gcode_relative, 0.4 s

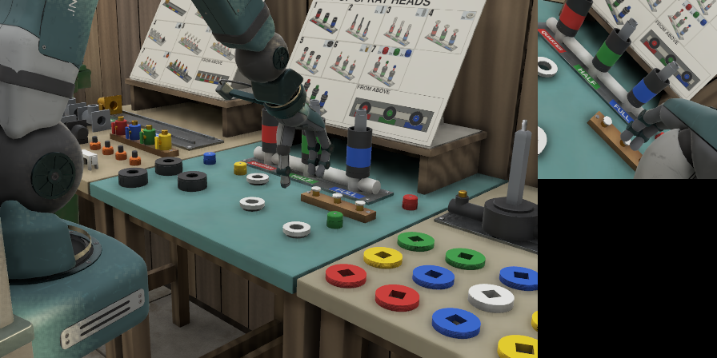R 539 -48 82, 1 0 -100, 99 -13 1, 63, tips 15 8 124, 24 86 125, 6 86 125. Base. Camera -337 -580 413, 78 53 -32, 57 -82 1

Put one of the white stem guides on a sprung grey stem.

G91 G1 X-46.7 Y-22.5 Z-41.4 A0.0 B0.2 C-4.1 S63.1
